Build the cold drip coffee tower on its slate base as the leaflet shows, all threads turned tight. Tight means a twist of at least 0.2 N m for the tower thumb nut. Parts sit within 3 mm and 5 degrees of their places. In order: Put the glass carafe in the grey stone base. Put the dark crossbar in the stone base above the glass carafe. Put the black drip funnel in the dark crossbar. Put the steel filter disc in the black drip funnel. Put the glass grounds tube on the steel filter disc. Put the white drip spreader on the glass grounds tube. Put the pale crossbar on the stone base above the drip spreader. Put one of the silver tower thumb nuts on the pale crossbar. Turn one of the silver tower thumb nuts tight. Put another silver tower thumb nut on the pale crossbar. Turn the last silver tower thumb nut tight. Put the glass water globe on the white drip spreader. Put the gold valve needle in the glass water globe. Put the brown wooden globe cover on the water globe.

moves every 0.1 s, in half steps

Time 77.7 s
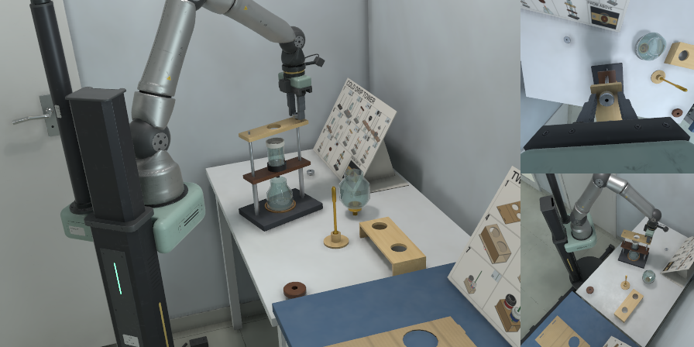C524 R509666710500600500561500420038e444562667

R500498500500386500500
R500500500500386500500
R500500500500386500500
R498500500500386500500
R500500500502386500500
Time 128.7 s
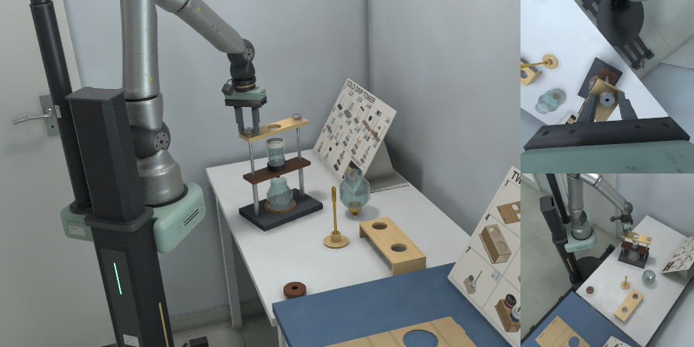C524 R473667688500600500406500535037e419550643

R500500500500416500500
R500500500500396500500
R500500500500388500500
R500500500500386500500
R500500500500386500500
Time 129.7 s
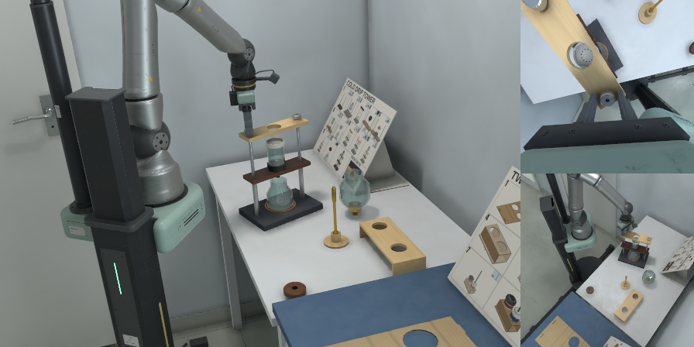C524 R473667688500600500519500402037e419551643

R500500500500386500500
R500500500500386500500
R500500500500384498500
R500500500500384498500
R500500500500386500500
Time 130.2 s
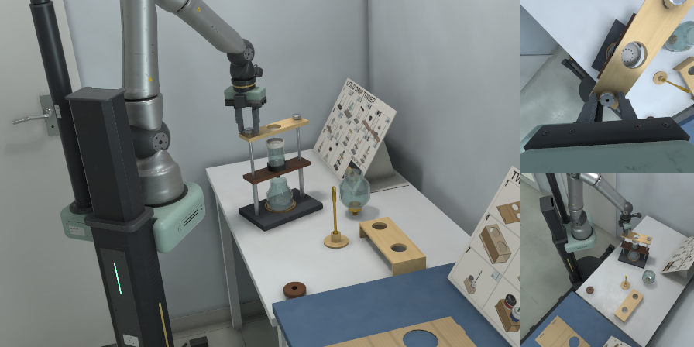C524 R473667688500600500596500472037e419550643

R500500500500386500500
R500500500500386500500
R500500500500386500500
R500500500500386500500
R500500500500386500500
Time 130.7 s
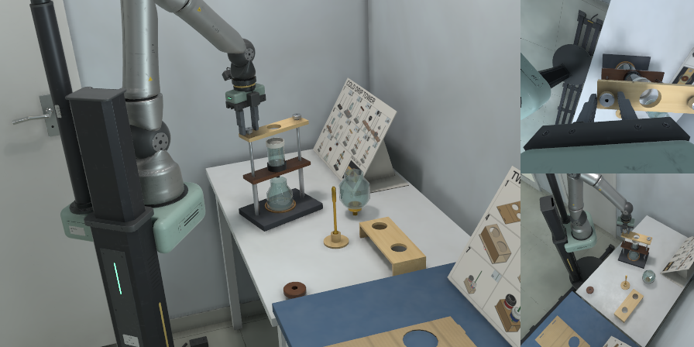C524 R473667688500600500568500573037e419551643

R500500500500386498500
R500500500500386498500
R500500500500392500500
R500500500500404500500
R500500500500432500462
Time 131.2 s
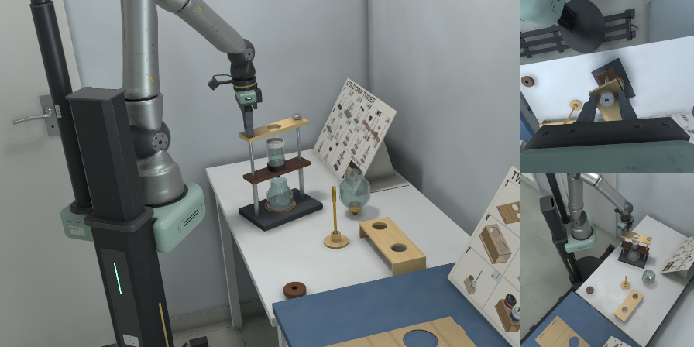C524 R473667688500600500477500597037e419551643

R500498500500470500500
R500500500
hold
R500500500500520500500
R500500500500554500500
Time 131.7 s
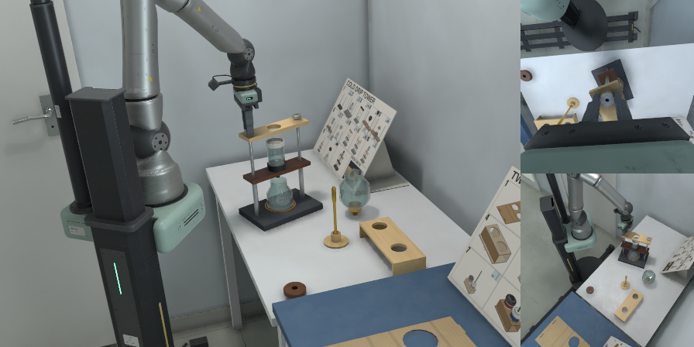C524 R473667688500600500481500598026e419551643

R500500500500584500500
R500500502500604500500
R500500502500612500500
R500500502500614500500
R500500500500614500500
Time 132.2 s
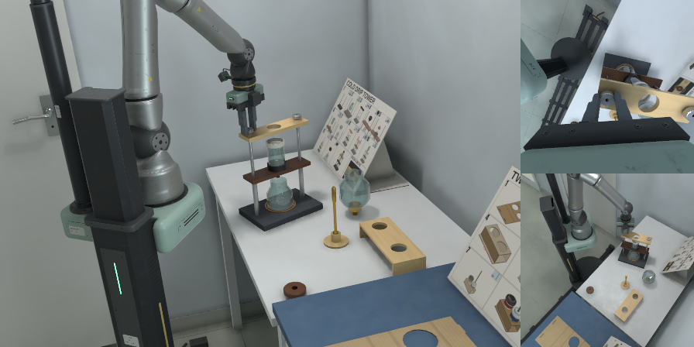C524 R473667688500600500573500568026e419551643

R500500502500614500500
R500500502500616500500
R500500502500614500500
R500500502500614500500
R500500502500614500500
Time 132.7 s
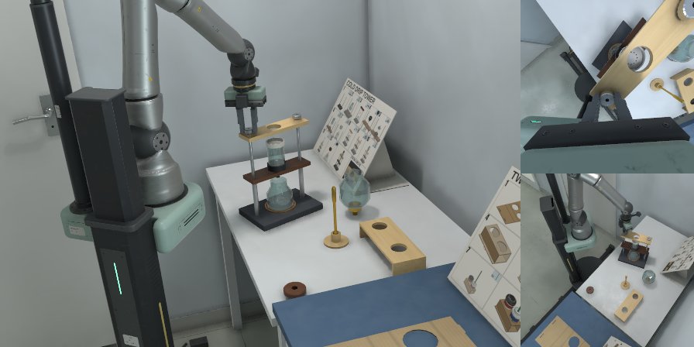C524 R473667688500600500594500465026e419551643

R500500502502614500500
R500500502502616500500
R500500502500614500500
R500500502500614500500
R500500502500614500500
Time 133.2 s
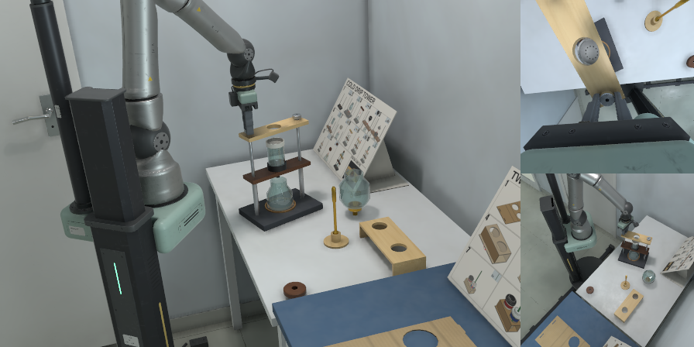C524 R473667688500600500511500401026e419551643

R500500500500614500500
R500500500500614500500
R500500500500616500500
R500500502500614500500
R500500502500614500500
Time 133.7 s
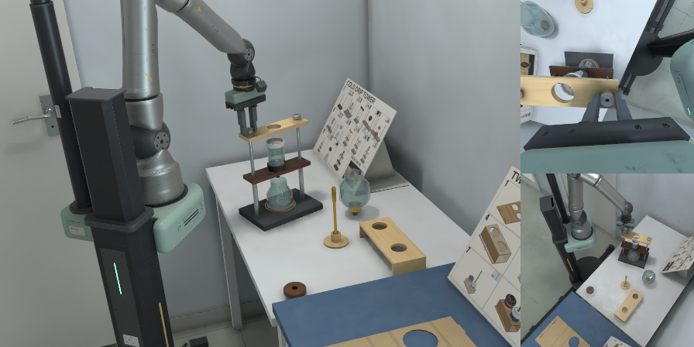C524 R473667688500600500417500445026e419551643

R500500500500614500500
R500500500500614500500
R500500500500608500500
R500500500500596500500
R500500500500568500500
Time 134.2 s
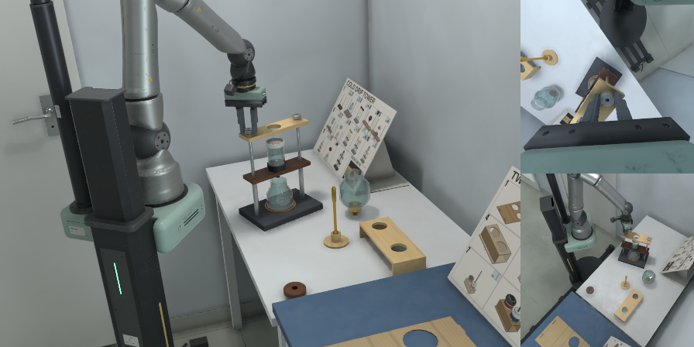C524 R473667688500600500408500539026e419551643

R500500500500532500500
hold
hold
R500500500500500500512
hold
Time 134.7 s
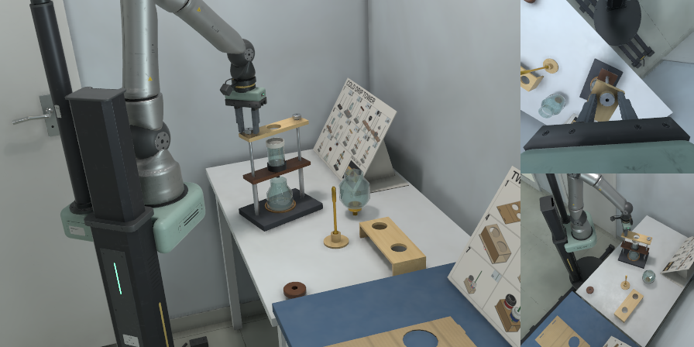C524 R473667688500600500411500546038e419551643

hold
hold
R500500500500494500500
R500500500500464500500
R500500500500430500500
R500500500500406500500
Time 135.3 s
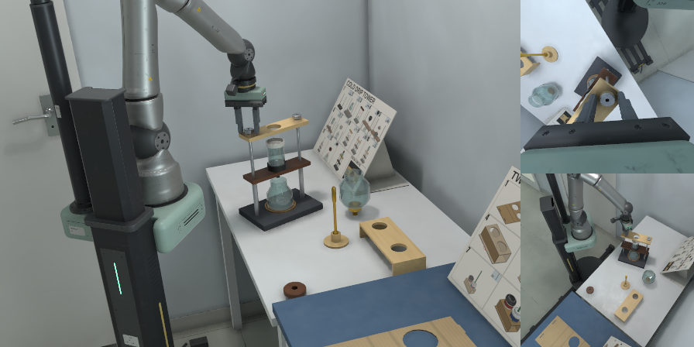C524 R473667688500600500402500520038e419551643

R500500500500394500500
R500500500500390500500
R500500500500388500500
R500500500500388500500
R500500500500388500500
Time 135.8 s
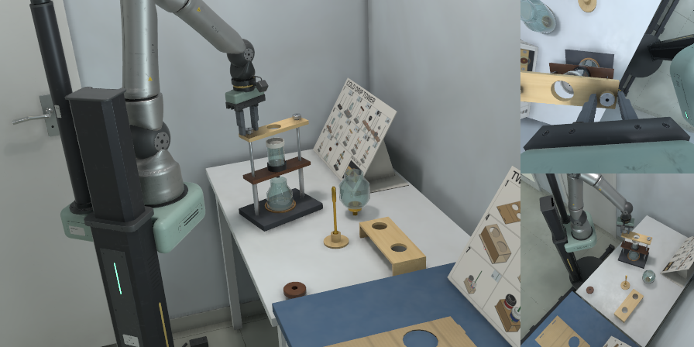C524 R473667688500600500434500425038e419551643

R500500500500388500500
R500500500500388500500
R500500500500388500500
R500500500500388500500
R500500500500388500500
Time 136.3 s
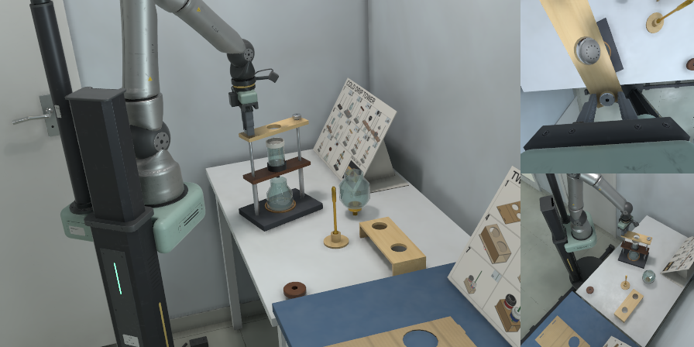C524 R473667688500600500535500406038e419551643

R500500500500388500500
R500500500500388500500
R502500500500388500500
R502500500500388500500
R500500500500388500500
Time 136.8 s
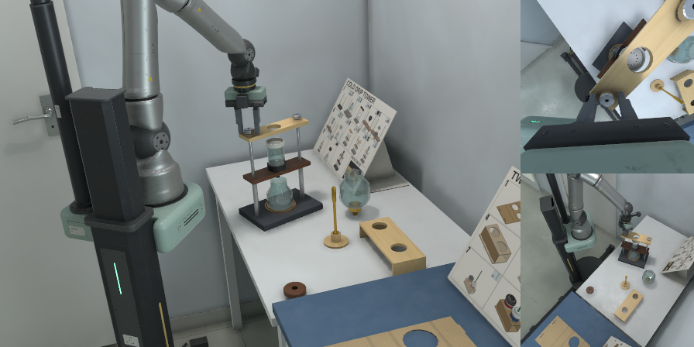C524 R473667688500600500599500487038e419551643

R498500500500388498500
R500500500500388498500
R500500500500388500500
R500500500500388500500
R500500500500388500500
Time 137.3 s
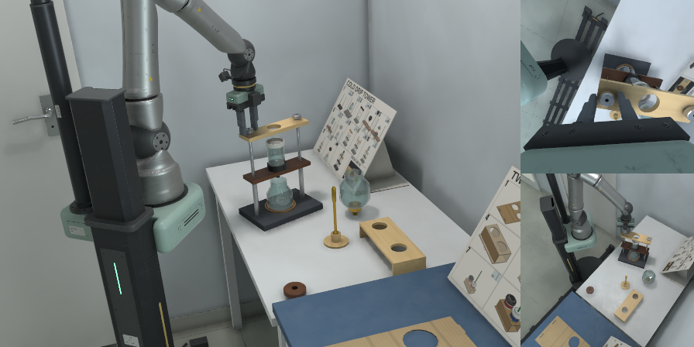C524 R473667688500600500558500581038e419551643

R500500500500390500500
R500500500500400500500
R500500500500416498462
R500500500500450498500
R500500500500484500500
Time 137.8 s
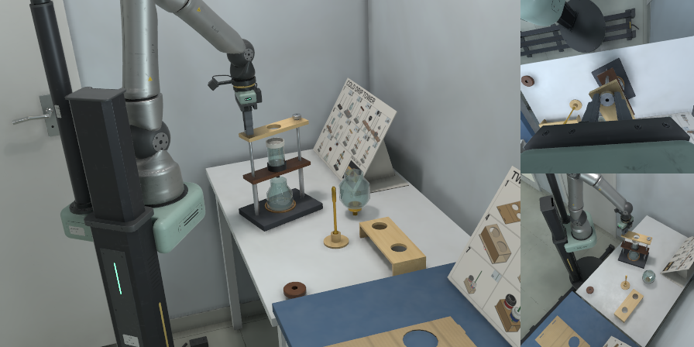C524 R473667688500600500480500598026e419551643

hold
R500500500500506500500
R500500500500536500500
R500500500500570500500
R500500502500594500500
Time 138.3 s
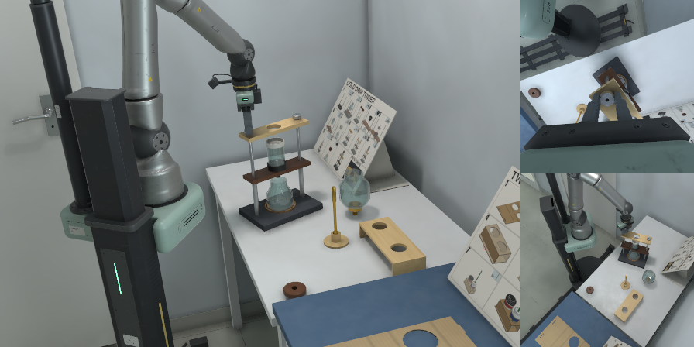C524 R473667688500600500507500600026e419551643

R500500502500606500500
R500500502500610500500
R500500502500610500500
R500500502500610500500
R500500502500612500500
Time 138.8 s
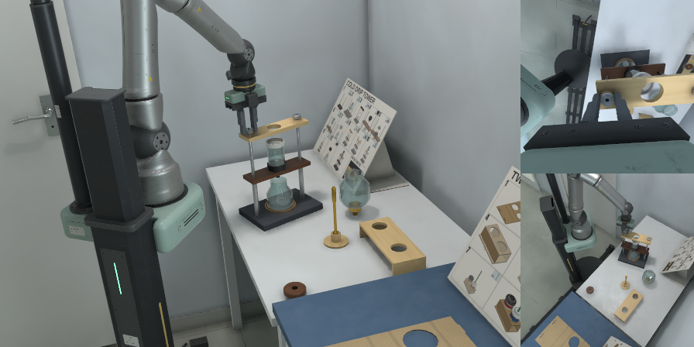C524 R473667688500600500590500544026e419551643

R500500502500612500500
R500500502500610500500
R500500502502610500500
R500500502502612500500
R500500502500612500500
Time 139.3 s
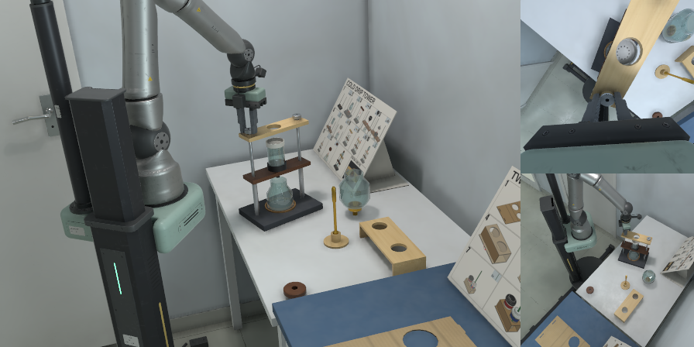C524 R473667688500600500582500442026e419551643

R500500502500610500500
R500500502500610500500
R500500502500612500500
R500500502500612500500
R500500500500612500500
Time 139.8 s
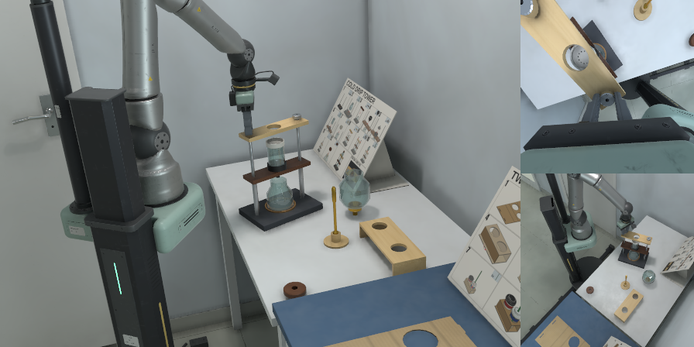C524 R473667688500600500489500401026e419551643

R500500500500612500500
R500500500500610500500
R500500500500600500500
R500500500500582500500
R500500500500548500500
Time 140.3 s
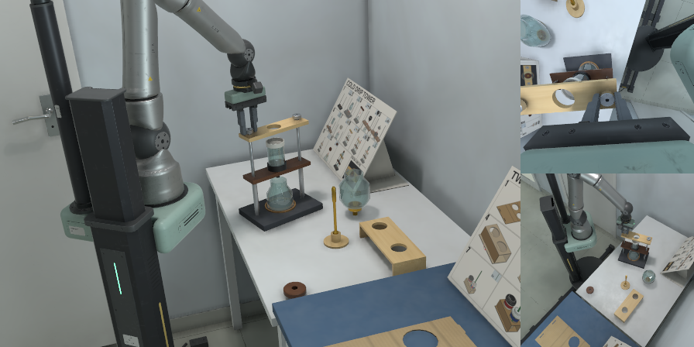C524 R473667688500600500412500453026e419551643

R500500500500516500500
hold
hold
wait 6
Re493500507
hold
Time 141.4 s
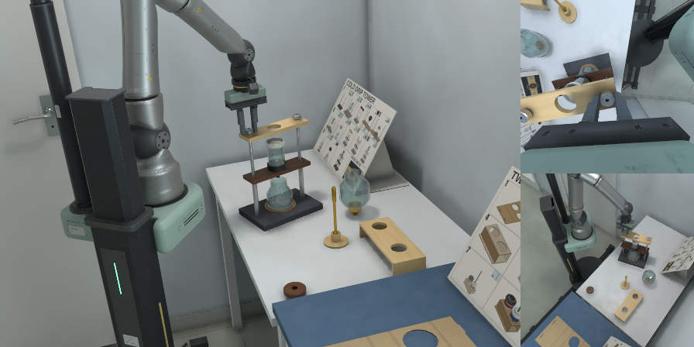C524 R473667688500600500409500459026e419551643

hold
hold
Re493500507
hold
hold
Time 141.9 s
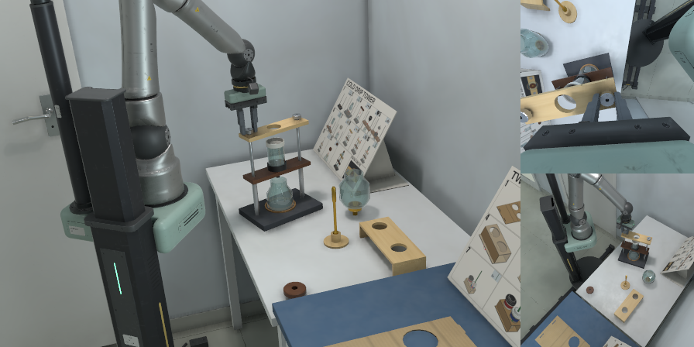C524 R473667688500600500409500459026e418551645

Re493500509
hold
Re489502513
Re487502517
Re484502521
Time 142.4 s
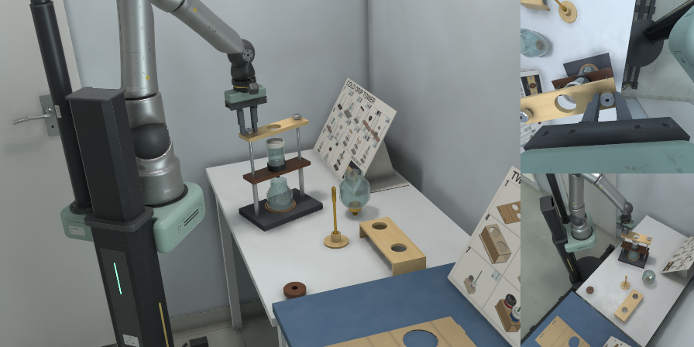C524 R473667688500600500409500459026e415551648

Re482504525
Re477506530
R500500500500506500500e475506534
R500500500500520500500e480506528
R500500500500530500500
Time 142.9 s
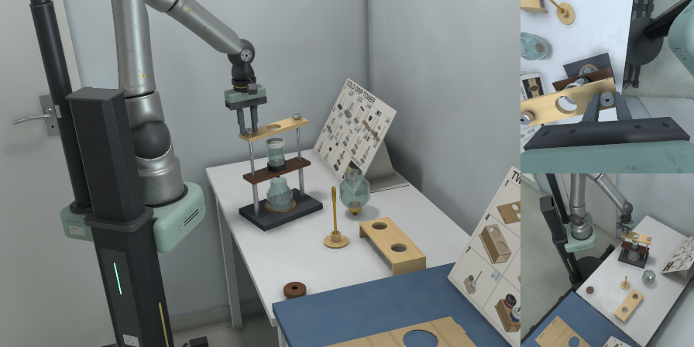C524 R473667688500600500406500465026e410552655

R500500500500534500500
R500500500500534500500
R500500500500534500500
R500500500500534500500
R500500500498534500500
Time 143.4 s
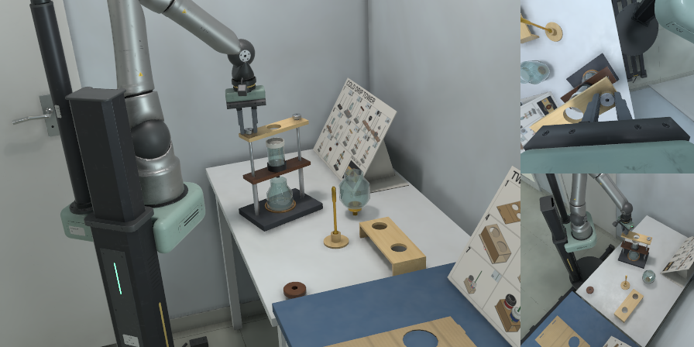C524 R473667688500600501400500497026e406554661

R500500500498534500500
R500500500500534500500
R500500500500534500500
R500500500500534500500
R500500500500532500500
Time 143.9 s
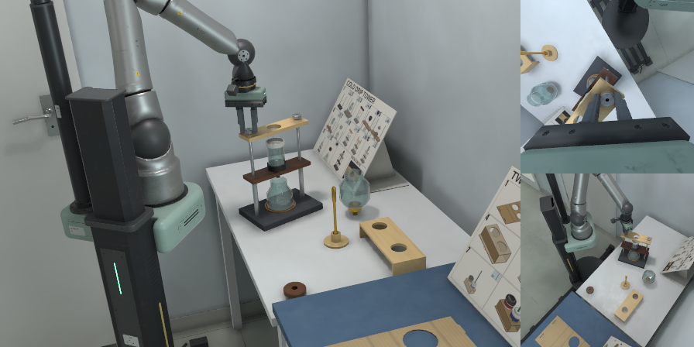C524 R473667688500600500404500529025e401556668

R500500500500532500500
R500500500500534500500
R500500500500536500500
R500500500500532500500
R500500500500522500500
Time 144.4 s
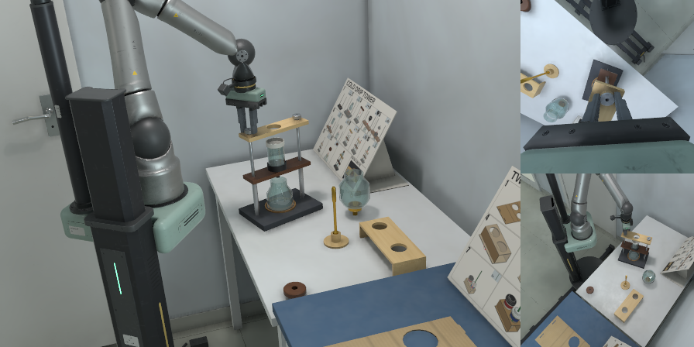C524 R473667688500600500418500557026e398559675

R500500500500498500500
hold
hold
hold
hold
R498500500500500500512
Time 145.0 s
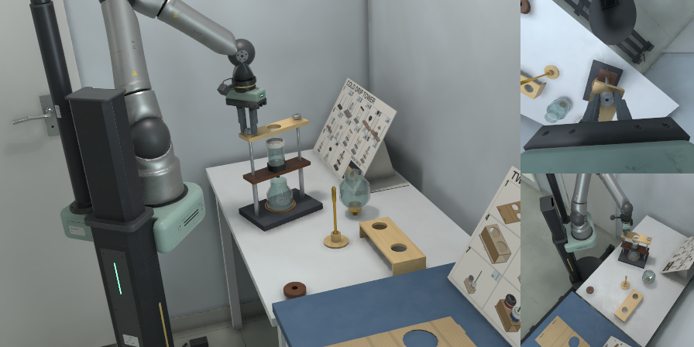C524 R473667688500600500417500556025e398559675

hold
hold
hold
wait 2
R502484500
R504470498500496500500
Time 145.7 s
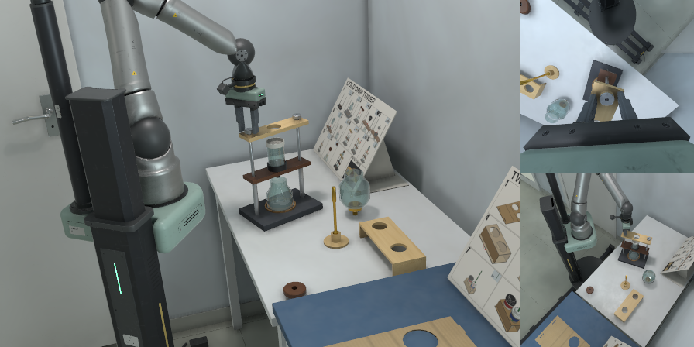C524 R473666688500600500417500556037e397559674

R523474494500478500500
R545486490500460500500
R561496485500450500500
R564498483500444500540
R566500483500442500540
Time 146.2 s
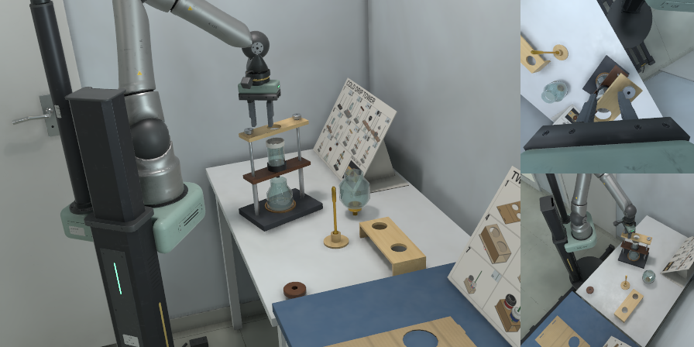C524 R485662684499600500402499521051e410556669

R568502483500442500530
R567506487500442498500
R567514489500442498500
R567522493502442500500
R568532498502442500500
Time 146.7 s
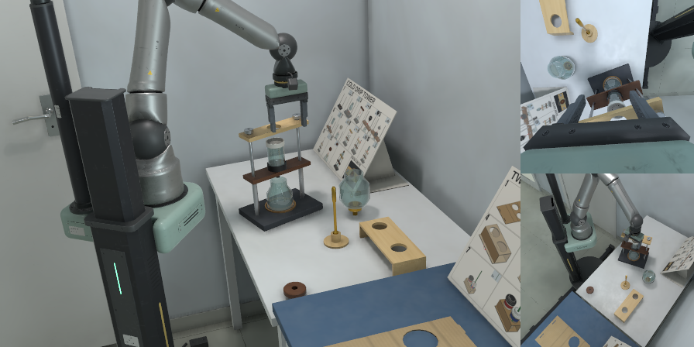C524 R503665681499600500406499466081e427559673

R568540502500440500500
R568548506500440498500
R567554510500442498500
R567554510500442498500
R567556510502442498500
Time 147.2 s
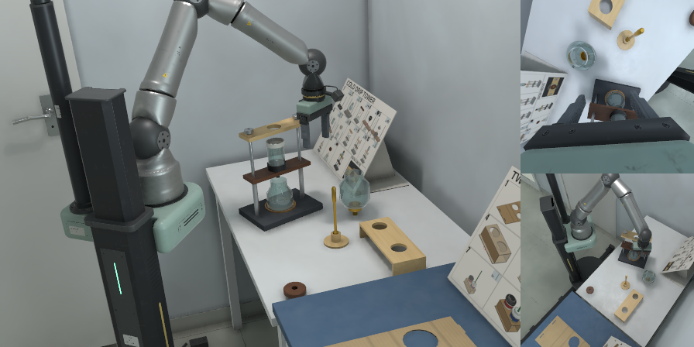C524 R522678682499600500440499420081e447570680

R568556508502442500500
R567554510500440500500
R567556512500440498500
R567554510500444498500
R562550507500448498500
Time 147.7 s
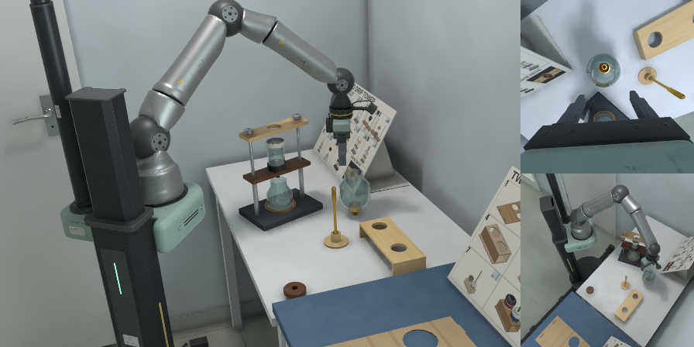C524 R541694685499600500492500400081e467584681

R540544505502464498500
R520532504502484498500
R508516503500494498500
hold
hold
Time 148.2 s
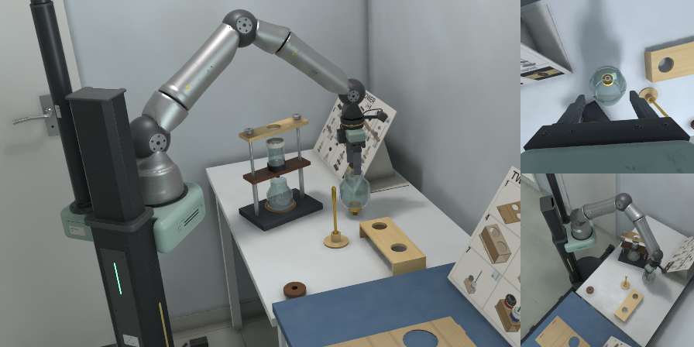C524 R547701686500600500510500400081e474590680

R498508498
R498518498
R498526498
R500530498e507518511
R500526500
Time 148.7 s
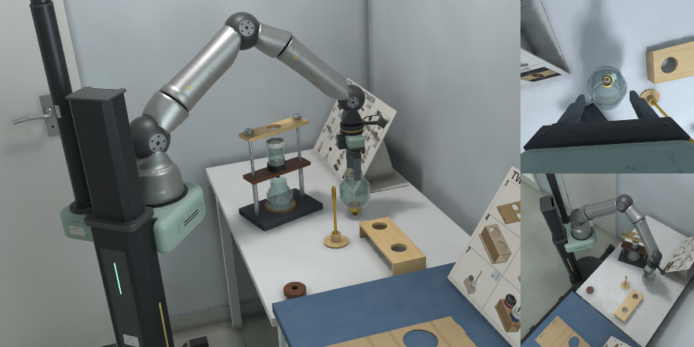C524 R547707685500600500510500400081e475593681

R500520502
R500510500
hold
hold
R500500500500500500461
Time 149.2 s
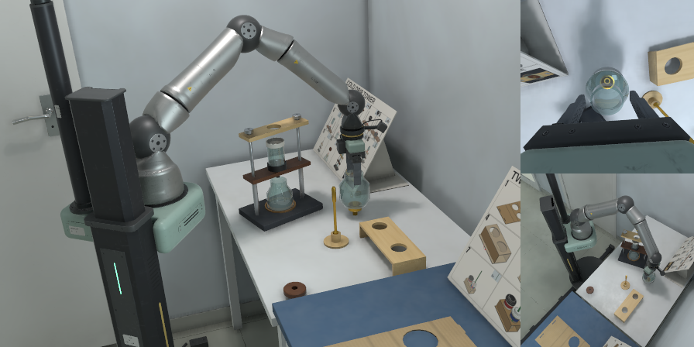C524 R547709685500600500510500400081e476594682

hold
hold
hold
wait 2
R498488500
R496470500
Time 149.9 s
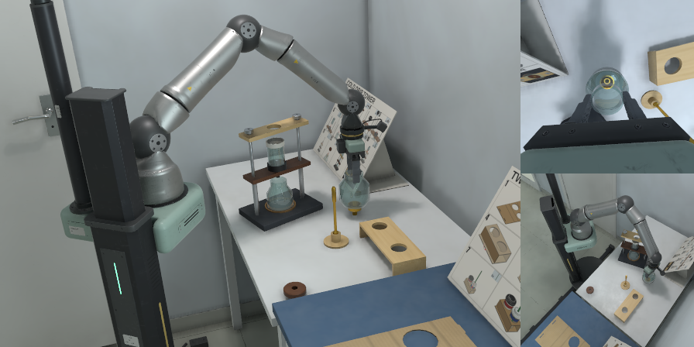C524 R547709685500600500510500400055e476594681

R484446497
R468428495
R456416494
R448412494
R446410494
